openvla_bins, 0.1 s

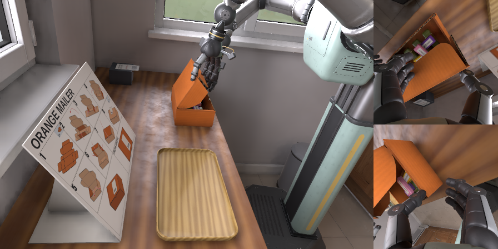R 87 -189 1221, -37 93 1, 40 15 90, 40, tips 0 -30 145, 23 28 147, 0 28 147, -23 28 146. L 57 -192 985, -32 82 48, -56 25 -79, 92, tips 0 55 145, 23 -53 147, 0 -54 147, -23 -54 147. Base. Camera 1336, 12 -85 -52

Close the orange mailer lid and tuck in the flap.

128 128 128 128 128 128 51 128 128 128 128 128 128 128 128 128 128 128 128 129 130 129 127 127 131 180 128 128 128 128 128 128 128 128 128 128 128 128 128 128 128
